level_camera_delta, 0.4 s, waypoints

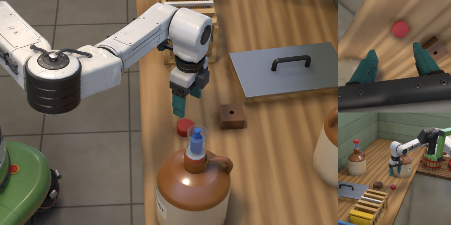R 58 983 951, -1 100 0, 54 1 84, 68. Camera 1115, 1 73 68, 100 -1 0

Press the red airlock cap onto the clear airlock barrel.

R499575522500500500500
